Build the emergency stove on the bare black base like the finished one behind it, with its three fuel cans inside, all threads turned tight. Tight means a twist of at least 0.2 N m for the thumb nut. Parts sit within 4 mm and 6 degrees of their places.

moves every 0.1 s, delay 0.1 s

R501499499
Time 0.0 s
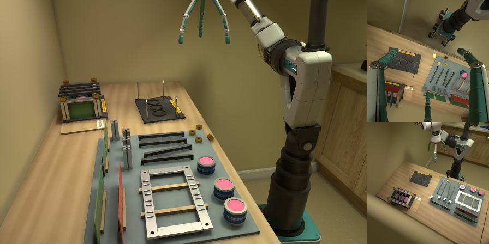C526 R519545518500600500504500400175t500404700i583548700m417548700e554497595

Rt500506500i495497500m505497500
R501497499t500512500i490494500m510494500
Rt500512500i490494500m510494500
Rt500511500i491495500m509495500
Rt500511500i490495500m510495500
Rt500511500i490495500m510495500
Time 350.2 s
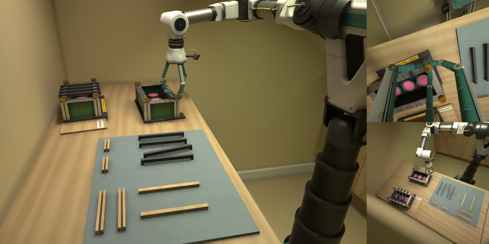C526 R494605526500600500440500420019t500484699i516501699m489513699e569521571

hold
hold
hold
Rt500508497i487499496m509489496
Rt500499500i500499500m501500500
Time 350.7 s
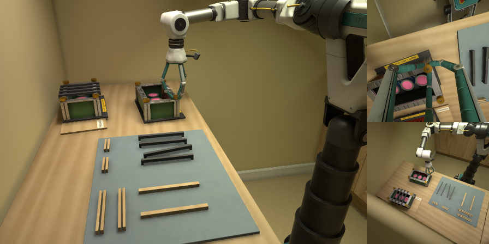C526 R494605525500600500446500416019t500484699i515502699m488513699e569521571

Ri501501500m499500500
Rt500499500i501502500m497500500
Rt500498500i500503500m497500500
Rt500497500i501503500m497500500
Rt500494500i504507500m494500500
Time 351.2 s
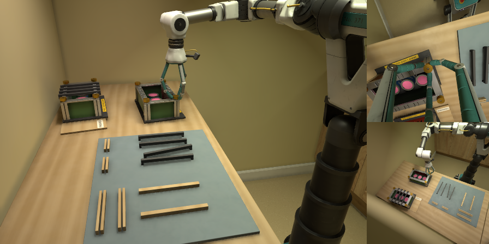C526 R494605526500600500446500416026t500481699i518503699m486514699e569521571

R501498499i504510500m494499500
Ri503507500
Ri500503500m498499500
R501494499
R501486499
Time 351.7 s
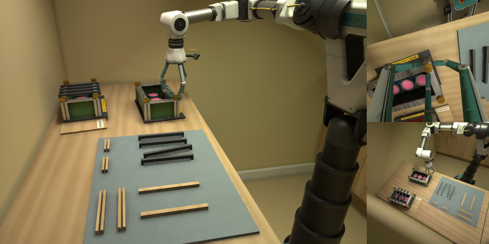C526 R493605526500600500446500416036t500476699i522512699m480513699e569521571

R500476504t500499500i500501500m499500500
R497468513
R492468529500497500500
R486473548500493500500
R481483564500489500500
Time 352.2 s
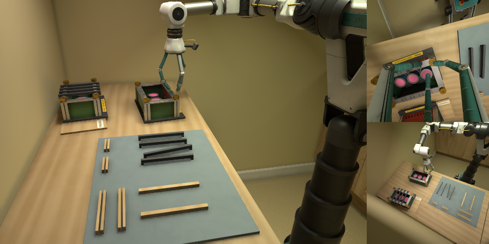C526 R492595531500600500447500415037t500475699i521513699m479513699e571517572

R478492574500486501500
R476498579500485501500
R476500580501485501500
R477504575501486501500
R480509566501489500500
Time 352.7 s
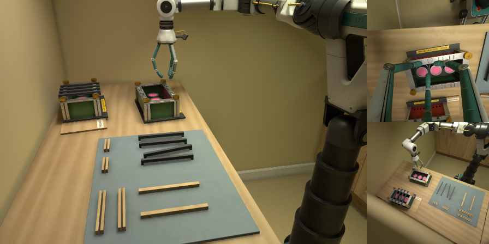C526 R480593566500600499466499406037t500475699i521513699m479513699e571517572

R486514550501493500500
R493518530501496500500
R498515514
R500509504
hold
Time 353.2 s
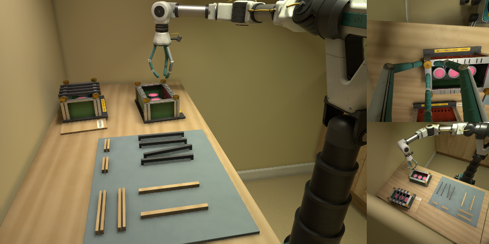C526 R476599580500600499473499404037t500475699i521513699m479513699e566525570

hold
hold
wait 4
R503498499
hold
hold
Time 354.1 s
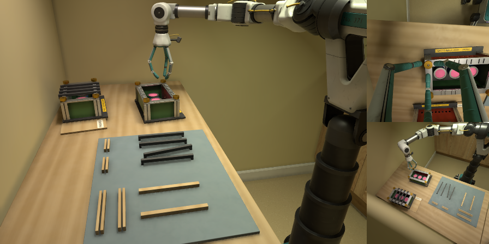C526 R476600580500600500473500404037t500475699i521513699m479513699e566525570

R503498500
hold
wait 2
R502504499
R503510498t500501500i499499500m502499500
R503514498t500503500i497498500m504497500
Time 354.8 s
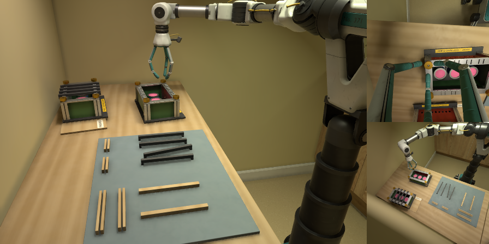C526 R476600580500600500473500404037t500475699i521513699m479513699e567525570

R502513499
R502508499t500503500i497498500m504498500
Rt500503500i497498500m504498500
Rt500503500i497498500m504498500
Rt500503500i497498500m504498500
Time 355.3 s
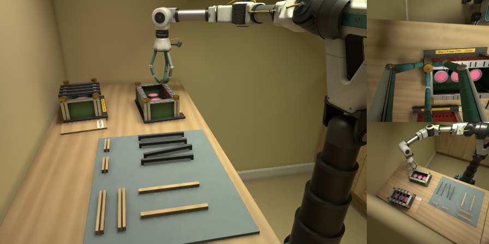C526 R477605580500600500473500404027t500479699i518510699m484510699e567526570

Rt500503501i497498501m499500500
Rt500503501i501500500
Rt500504501i501501500
Rt500502499i496498499m504498499
Rt500506497i489494497m510494497
Rt500509496i485492495m514492495
R501498499500506500500t500512496i483491494m517490494
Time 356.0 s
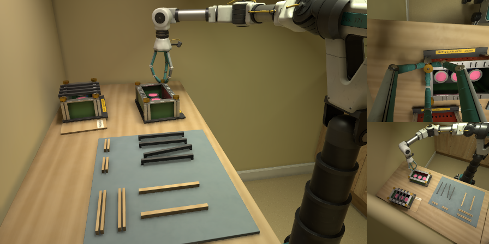C526 R477605580500600500473500404021t500484699i515508699m484509699e567526570

R501498499500516500500
R501498499500524500500t500512496
R502498499500529500500i481492493m516489493
R502498499500532500500i480494493m515488493
R502498499500533500500t500514496i476494492m516485493
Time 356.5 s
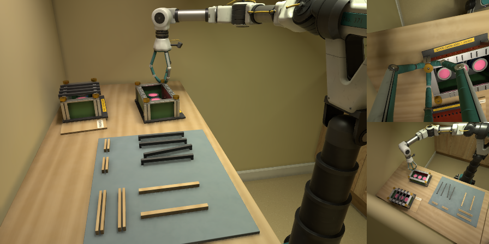C526 R477605580500600499448500414020t500485698i517504699m487511699e566527570

R502498499501533500500t500516495i473495491m517481492
R502498499501532501500i471497490m515479491
R502498498500528501500i470500490m513476491
R502498498500522501500t500515495i469503491m512474491
R502498498500517500500i469505491m511471491
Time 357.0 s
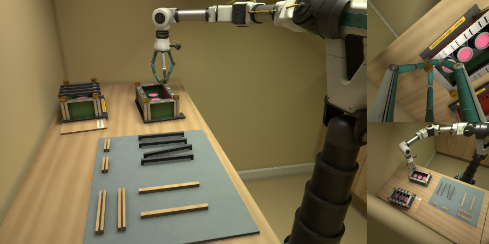C526 R477605580500600500415500447020t500485699i518500699m490514699e567526570

R502499499500498500500i469507491m511470491
hold
hold
hold
hold
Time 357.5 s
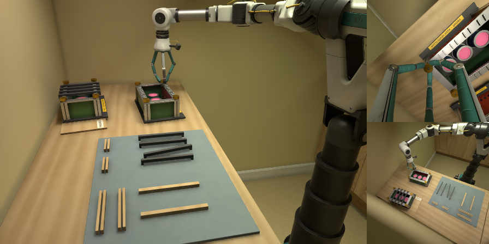C526 R477605580500600500417500445020t500485699i517501699m489513699e567526570

Rt501512496i476501493m513480492
Rt500505499i491501498m504492498
Rt500499500i500501500m499500500
Rt500499500i501501500m498500500
Rt500498500i501502500m498500500
Rt500498500i501502500m497500500
R502498499t500495500i503505500m495501500
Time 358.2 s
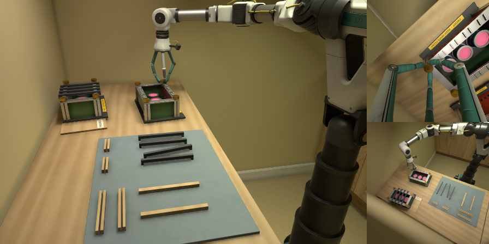C526 R477605580500600500416500445026t500482699i520502699m487515699e567526570

Rt500494500i503508500m492500500
Ri502508500m493498500
Ri500505500m496497500
R502497499m499498500
R502492499i499501500
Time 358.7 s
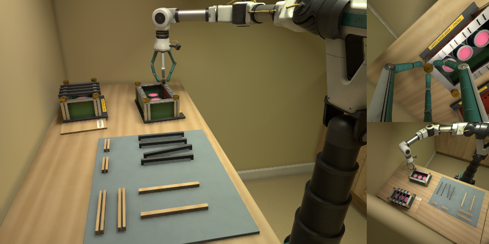C526 R477605580500600500416500445036t500476699i522511699m479513699e567526570

R501484499t500499500i500501500m499500500
R498475498500499500500
R492470496500497500500
R478471492500490500500
R464477487500481500500i500501500
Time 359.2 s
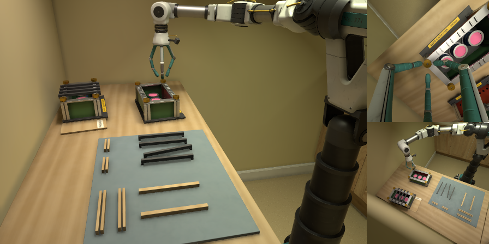C526 R474596579500600500418500442037t500475699i522512699m478513699e563528568

R450486482500473500500
R441493479501467500500
R443501479501469500500
R451508481502475500500
R468513486502484500500
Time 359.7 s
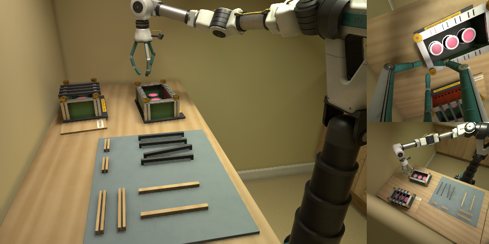C526 R451595572500600498447499415037t500475699i522513699m478513699e538533550

R484515492
R495512497501497501500
hold
hold
hold
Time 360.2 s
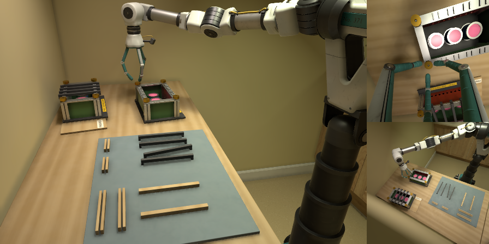C526 R446600571500600500454500411037t500475699i522513699m478513699e533533545

hold
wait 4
R504498498
hold
hold
R503498499
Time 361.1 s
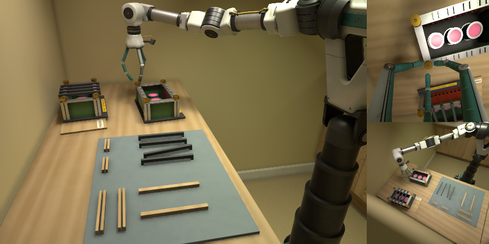C526 R446599571500600500454500411037t500475699i522513699m478513699e534533546

R503498499
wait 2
R503504498
R503509497t500501500i498499500m502499500
R503513497t500504500i496498500m504498500
R502513497
R503509498t500504500i497498500m504498500
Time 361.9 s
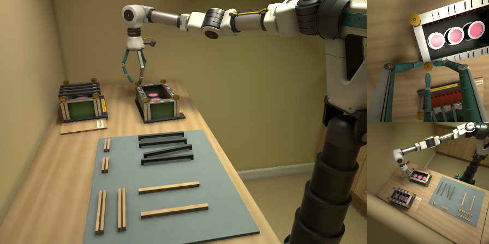C526 R446603570500600500454500411032t500478699i519511699m480511699e534535546

Rt500504500i497498500m504498500
Ri497498500m504498500
Rt500504500i497498500m504498500
Rt500504500i501500500m500499500
Rt500500501i499499500m501499500
Rt500505498i490495497m510494497
Rt500512495i481489493m519489492
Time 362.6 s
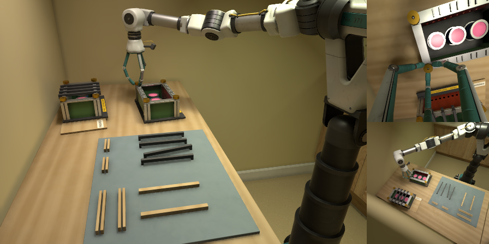C526 R447605570500600500454500411023t500483700i516509699m484509700e534536546

Rt500517493i477487490m523486490
hold
R503497499501506501500
R502497499501515501500t500515495i479487491
R502497499500525500500
R503497499500530500500
R503497498500532500500
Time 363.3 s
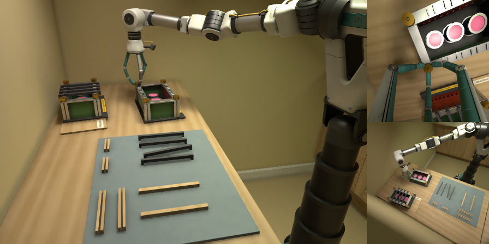C526 R446605570500600500442500419020t500484698i516508699m487510699e534536546

R503497498500532500500i476491491m517483492
R504497498500532501500i475494491m515481492
R503497498500532501500i473496491m513479492
R503497498500529501500m512478492
R503497498500523500500i472497491m511476492
